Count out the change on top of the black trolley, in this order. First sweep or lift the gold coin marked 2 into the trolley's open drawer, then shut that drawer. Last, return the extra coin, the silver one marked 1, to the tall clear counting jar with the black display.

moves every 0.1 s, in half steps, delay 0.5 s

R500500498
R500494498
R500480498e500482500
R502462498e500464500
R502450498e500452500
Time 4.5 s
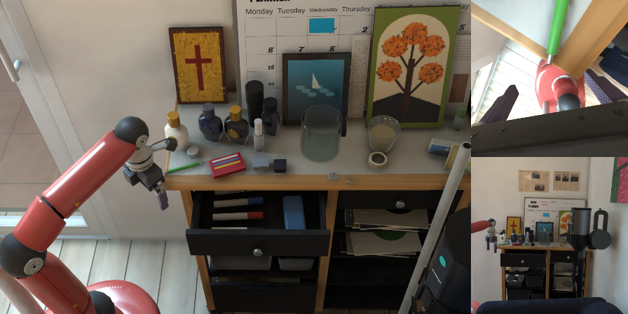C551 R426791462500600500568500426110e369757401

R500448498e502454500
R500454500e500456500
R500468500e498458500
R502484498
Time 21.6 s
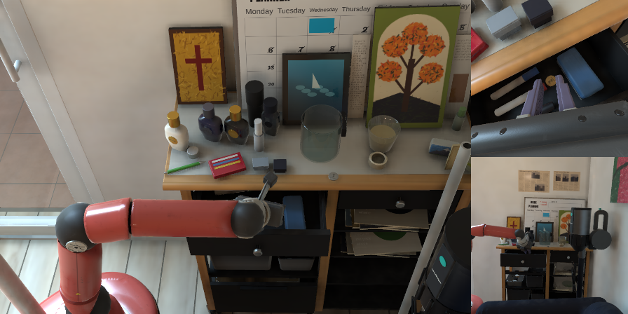C551 R501786443521573565596499471021e402745408

R478570436508512499500
R485582464508512499500
R493574487506510499500
R496554498504508498500
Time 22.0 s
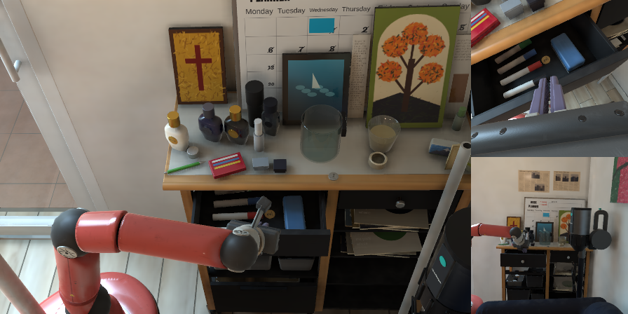C551 R497782423521570568596499471005e400745404

R498528502
hold
hold
hold
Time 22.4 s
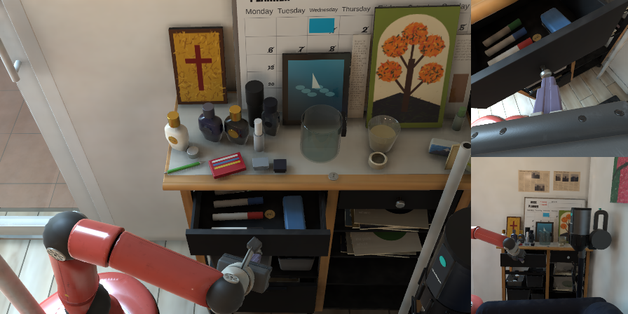C551 R493795414527566570593500464000e397744403

R501498514
R501498530
R500498546
R501500552
R502500564
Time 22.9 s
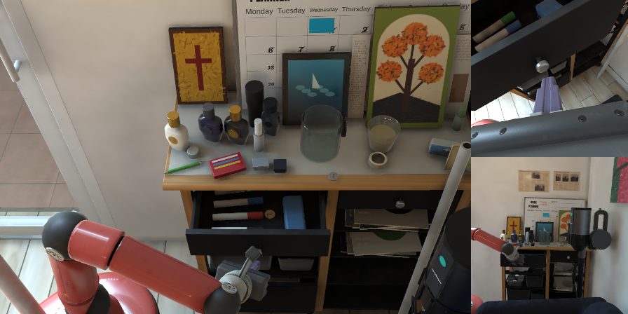C551 R493800414529565570592500462000e397744403

R502500570
R503500573
R503500573
R504500571
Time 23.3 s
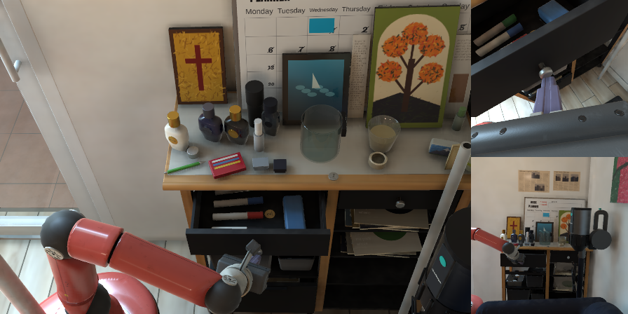C551 R494800420529565570592500462000e395744405

R502500564
R501500552
R500500540
R501500532
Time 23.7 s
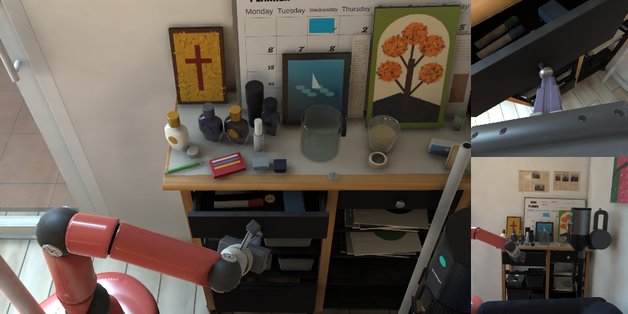C551 R494800433529565570592500462000e393744406

R502500526
R500500518
R501500512
hold
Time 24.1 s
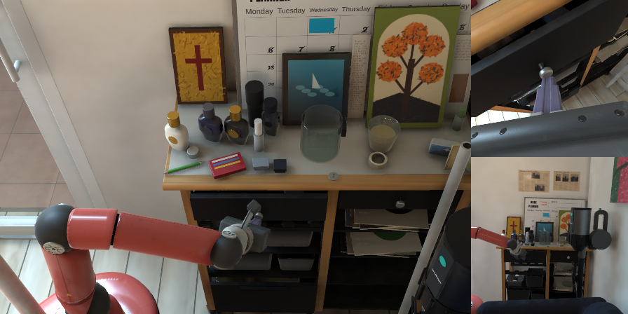C551 R495800444529565570592500462000e393743407

R499500506
hold
R500500504
R500500504
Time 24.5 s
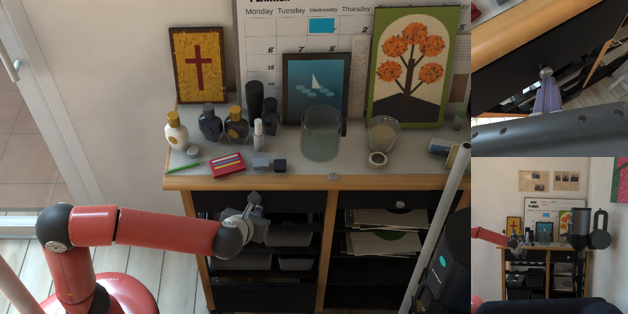C551 R495800450529565570592500462000e393743408

hold
R500500504
R500500504
R501500506
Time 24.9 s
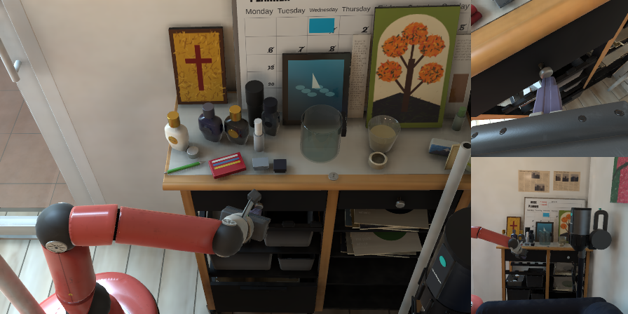C551 R495800451529565570592500462000e393743408

R501500506
R499500506
R500500504
hold
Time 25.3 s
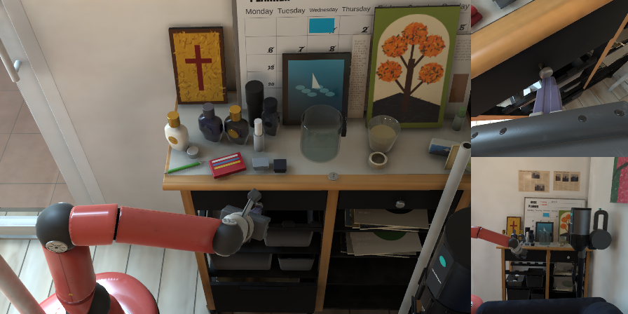C551 R495800451529565570592500462000e393743408

hold
R500500504
R501500506
hold
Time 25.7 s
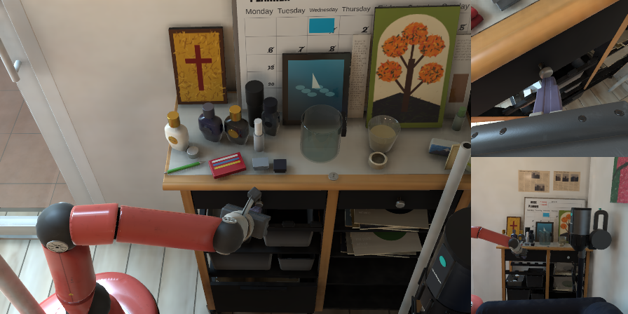C551 R495800452529565570592500462000e393743408

R501500508
R501500510
R501500512
hold
R500500502
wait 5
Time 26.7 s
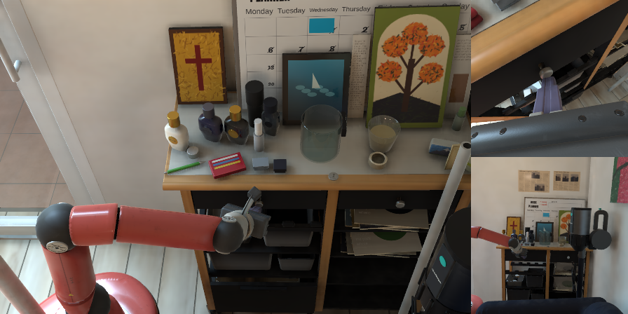C551 R495800452529565570592500462000e393744408

R502488482500500500510
R505474464500502500512
R530450463502506498500
R556434479506508497511
R577424493508510497500
R582422500508510497509
R586424508509512495500
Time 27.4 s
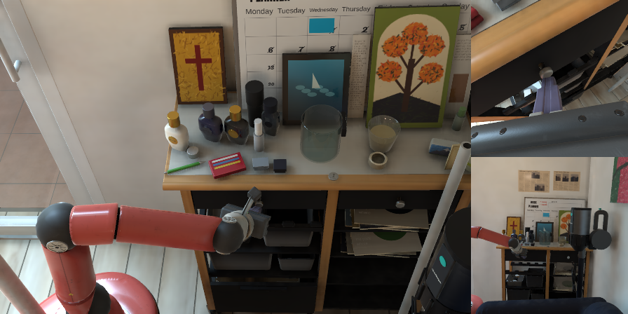C551 R495799450529565570592500462009e393743408

R589430514509512495503
R592446530511514493500
R594464543511514493500
R592480553511512493500
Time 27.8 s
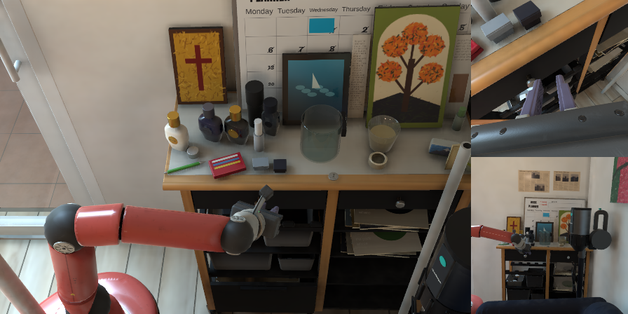C551 R505788446533563570590500457023e399744408

R585486554509512493500
R566492544507508495500
R543492532
R521496514
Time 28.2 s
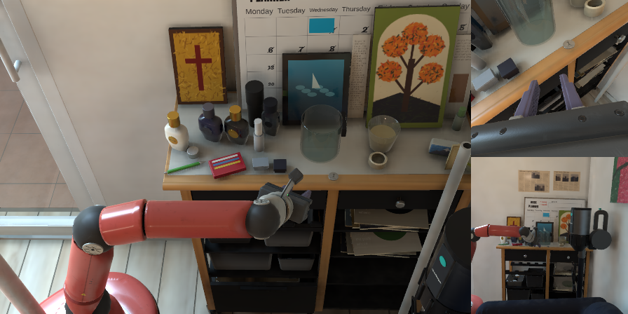C551 R526773451542557571586500449035e416749409

R505496507
hold
hold
R498500500
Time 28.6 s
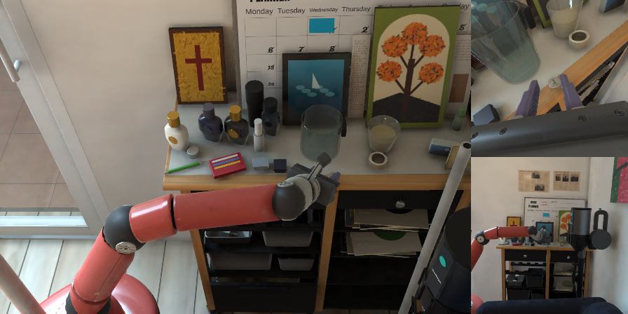C551 R542771460548552571583500444035e428755413

R498504500
R498506500
R498508500
R498508500
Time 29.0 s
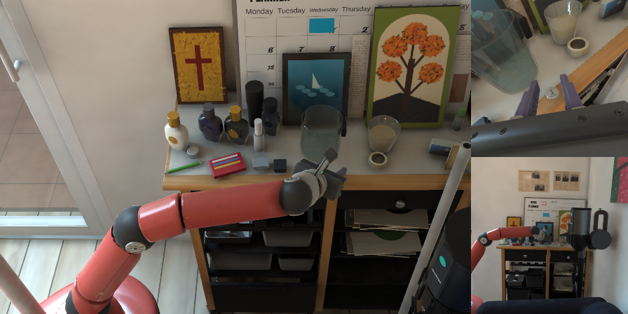C551 R543771462548552571583500444035e429756413

R498508500
R498508500
R498508500
R498508500
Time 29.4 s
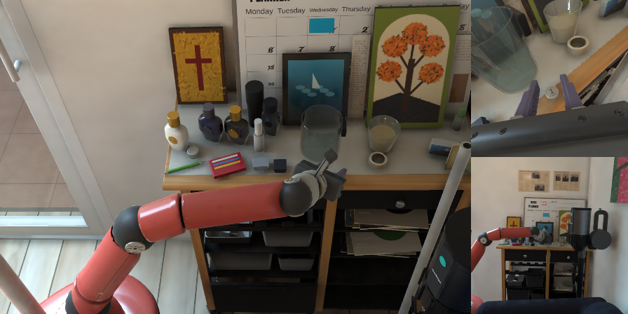C551 R544772462549552571583500443035e429756413

R498508502
R498508502
R498506502
R498502500
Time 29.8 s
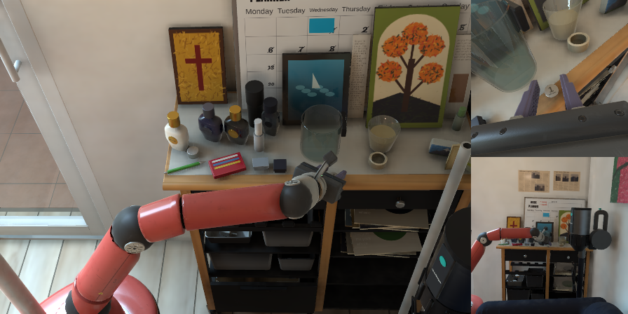C551 R544774462548552571583500444035e429755413

R498502500
hold
R498502500
R498504500
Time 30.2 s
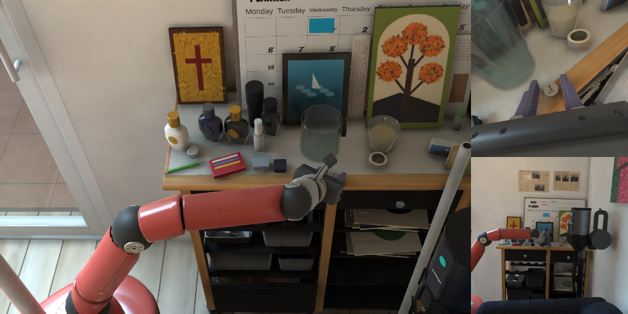C551 R544776462549552571583500444035e429755413

hold
R498506500
R498498500
hold
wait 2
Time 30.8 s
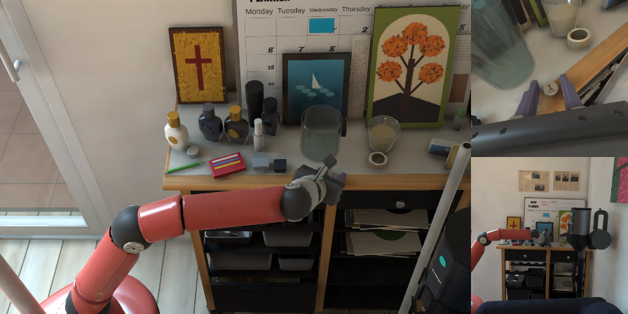C551 R544777462549551571582500443035e428755413

hold
hold
R496500498
R496500496500500500485
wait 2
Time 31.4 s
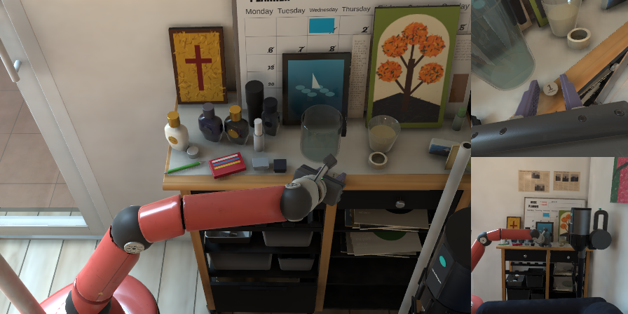C551 R544777462549551571582500443035e429755413

hold
R498498500
R494488495
R491474489
R487464485
R487466485
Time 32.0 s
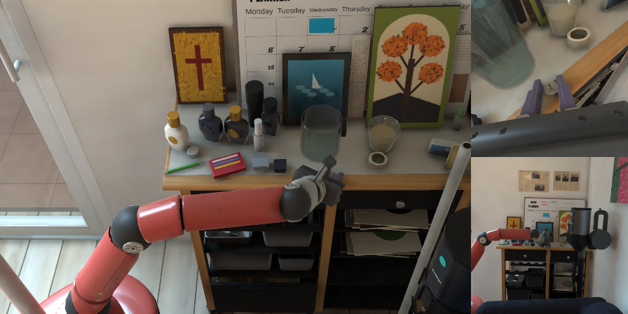C551 R543777462549551571582500443023e428755413

R491480491
hold
hold
R496476500500502500500
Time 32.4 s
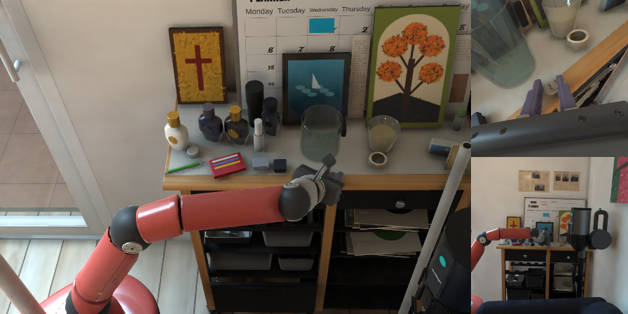C551 R542773460549552571582500443023e427755412

R492452503
R487424509498502500500
R484412517500504500500
R483406537506508497500
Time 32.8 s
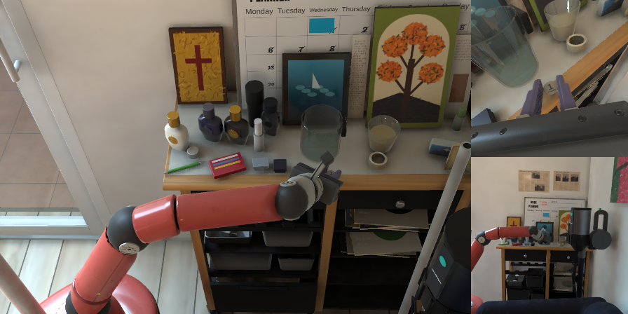C551 R541771459548552571583500444023e427754412

R481412554511512491500
R485432575513514489500
R490460585509514493500
R502504587498508504500
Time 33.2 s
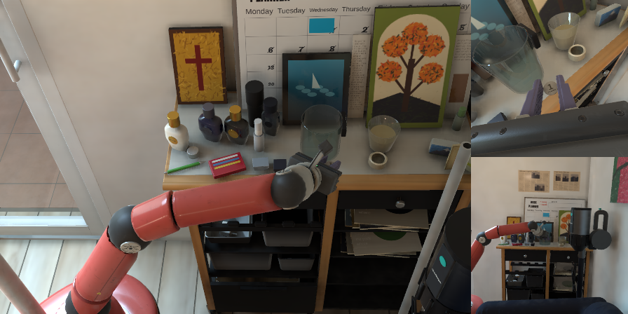C551 R540758461550552569581500442023e428755413

R509538575485502511500
R513550555483500514500
R508540539487500511500
R506530521
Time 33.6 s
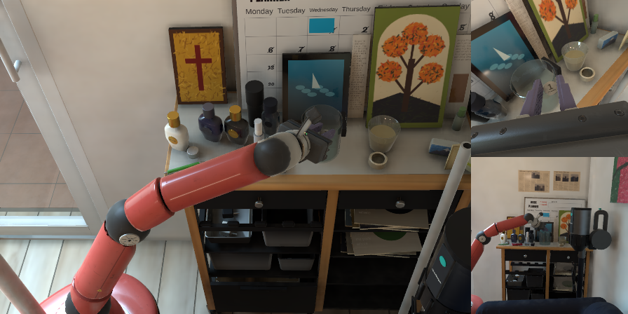C551 R537744472557545568577500436023e425754417

R505524511498500502510
R502514502500500500508
hold
hold
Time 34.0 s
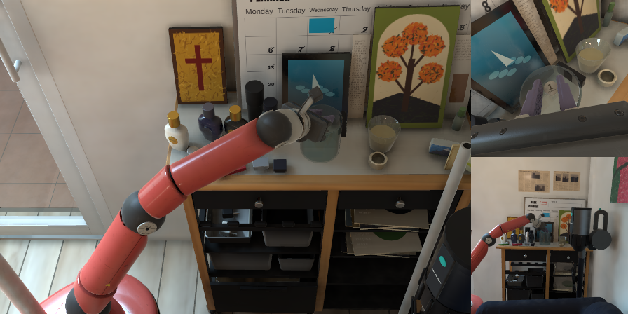C551 R539752487555556562575500434023e433760427

R498498500
hold
hold
hold
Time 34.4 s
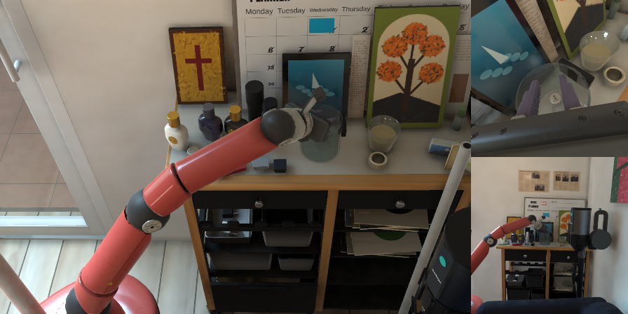C551 R540756489555557562575500434031e433761428

hold
R491482487
R482464476502498498504
R470446459
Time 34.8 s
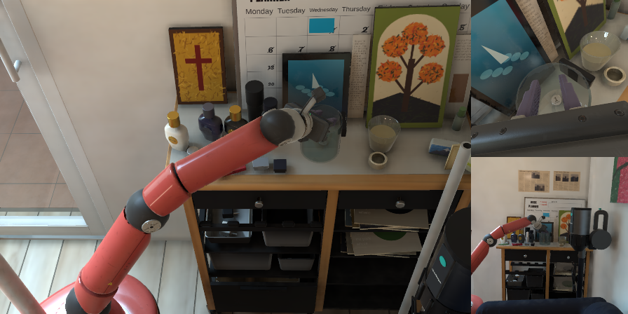C551 R540756489555557562575500434031e433761428

R465440447502500498518
R460442430
R459452422500500500514
R459460420
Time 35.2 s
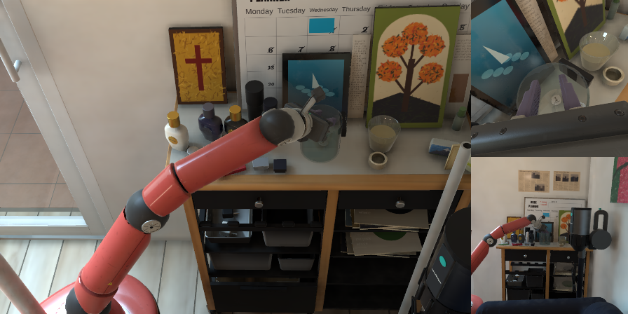C551 R539753487555556562575500434032e432760427

R463464424498500502506
R471472441
R482482460498500502500
R490490481
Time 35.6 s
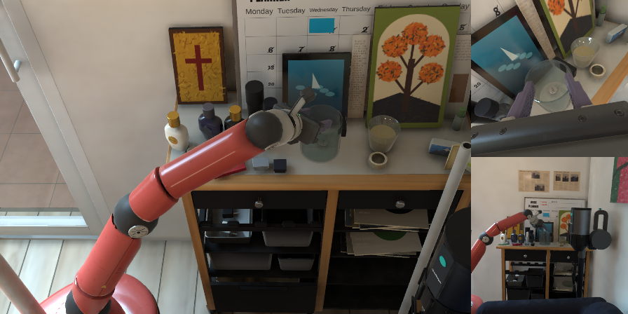C551 R531742474555555563575500434064e426755420

R495496491
hold
hold
hold
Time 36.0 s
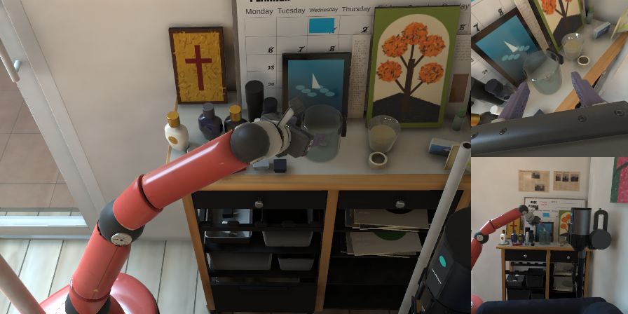C551 R526736462555556562575500434070e422752416

hold
hold
hold
hold
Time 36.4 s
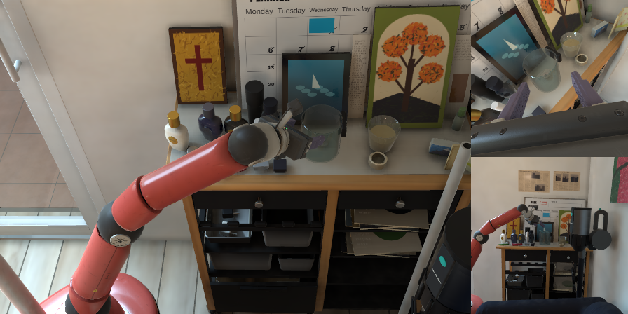C551 R525736461554557562575500434070e422752415

hold
hold
hold
hold
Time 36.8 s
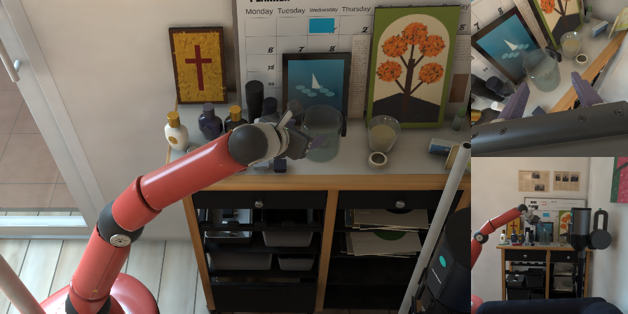C551 R525736461554557562575500434070e422752415

hold
hold
hold
hold
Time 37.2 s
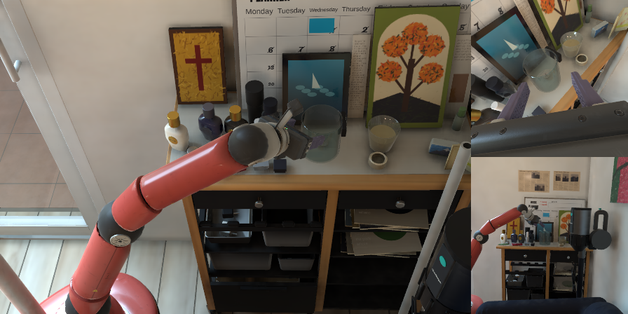C551 R525736461554557562575500434070e422752415

done
